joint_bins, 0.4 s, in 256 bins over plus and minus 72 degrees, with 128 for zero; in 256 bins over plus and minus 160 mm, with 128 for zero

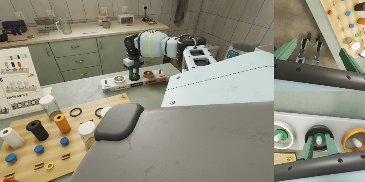R joints 82 86 -66 65 91 -82 13, 378 -718 47, -1 0 -100, -55 -83 1, 29. L joints 126 3 -67 84 -80 114 -94, 431 -34 318, 0 0 -100, 0 -100 0, 110. Torso joints 432. Base. Head -70 40. Camera 129 -80 502, 26 -72 -64, -94 -34 0

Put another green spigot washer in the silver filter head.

128 128 128 128 128 128 128 103 128 128 128 128 128 128 128 255 128 128 128 128 128 128
